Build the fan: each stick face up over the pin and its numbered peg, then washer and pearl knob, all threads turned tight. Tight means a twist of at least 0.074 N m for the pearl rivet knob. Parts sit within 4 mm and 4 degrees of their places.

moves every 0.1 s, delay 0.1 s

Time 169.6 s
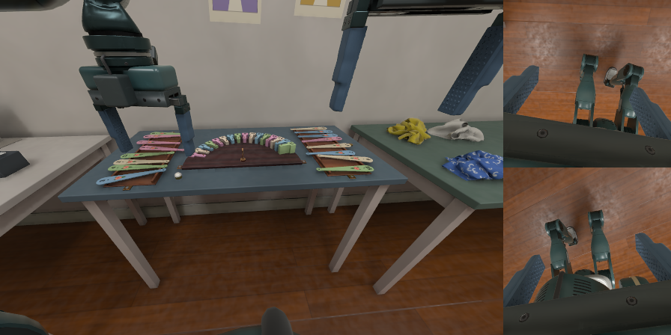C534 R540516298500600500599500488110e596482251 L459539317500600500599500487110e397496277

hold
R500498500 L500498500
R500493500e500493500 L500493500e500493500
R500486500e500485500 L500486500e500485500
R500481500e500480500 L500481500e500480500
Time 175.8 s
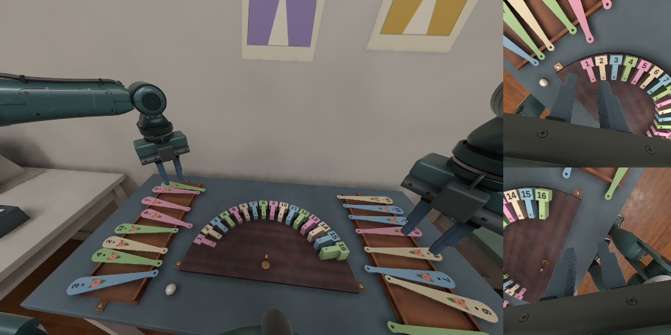C534 R570567288499600500546501411022e628513241 L445579345500600500579500561025e394514290

R530552491500529500500e517549476 L487541529501477500500e505523515
R530551490500529499500e512550474 L487541528501477500500
R530550490500528499500 L487540527500478500500
R530550490500527499500 L488538526500479500500
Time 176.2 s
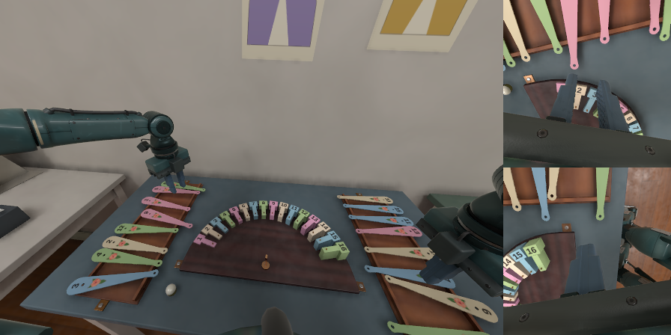C534 R583591284499600500503500400000e635536231 L439598357500600500552500586025e397524297

R527544491500524499500 L490532522501483500500
R522536492500520499500 L492526517501487500500
R515526495500514500500 L495519511501491500500
R510517497500509500500 L498513506500495500500
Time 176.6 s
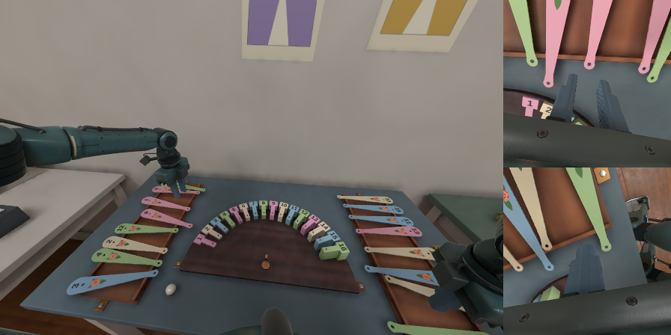C534 R594609280500600500469500405000e636547218 L435611366500600500530500596025e402532303

R505508499 L500506502500498500500
L500501501
hold
hold
R500500500 L499509500
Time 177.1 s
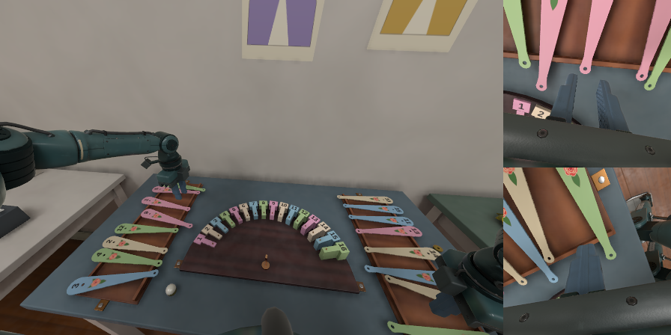C534 R596612280500600500464500407000e635548216 L434614367500600500527500596025e403534304

L498519500
L497523500
L498522500
L499521500501500501500
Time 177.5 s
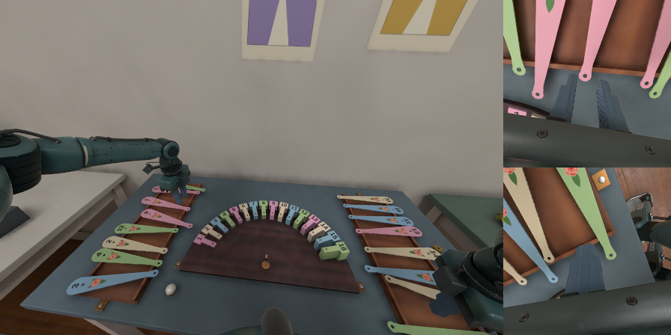C534 R596612280500600500464500407000e635548216 L433620367500600500527500596025e403537305

L499521500
L499516500
L500510501
L500507500
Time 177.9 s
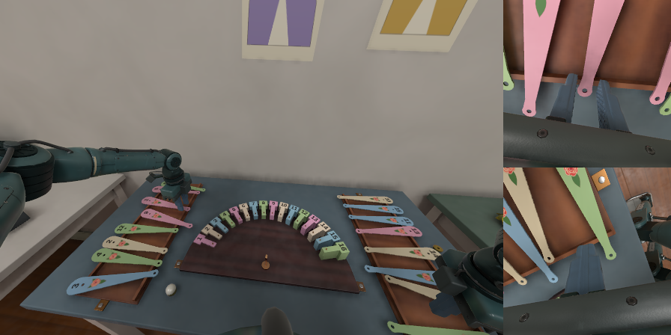C534 R596612280500600500464500407000e635548216 L433629367499600501527500596025e404542306

L500506500
L500504500
hold
hold
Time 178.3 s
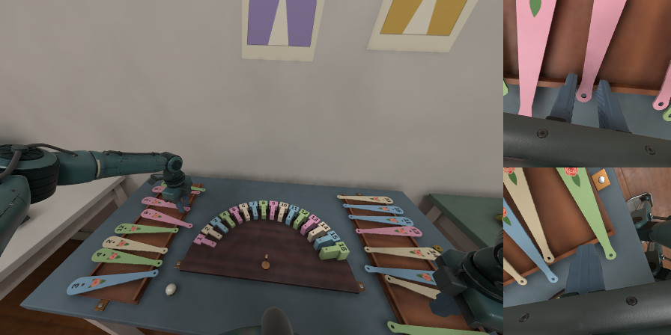C534 R596612280500600500464500407000e635548216 L433631367499600501527500596025e405543306

L500501500500500500475
hold
hold
hold
hold
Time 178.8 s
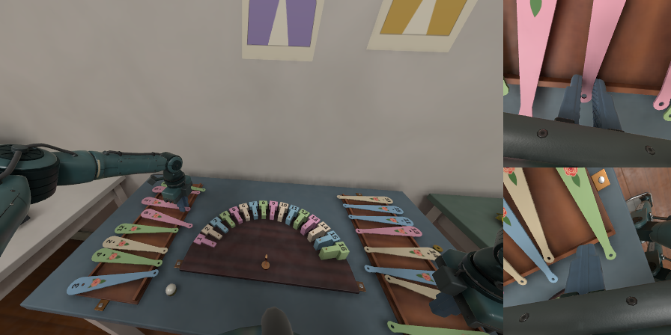C534 R596612280500600500464500407000e635548216 L433631367499600501527500596014e405543306

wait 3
L500495500
L500485500
L504472497
L510462493500501501500
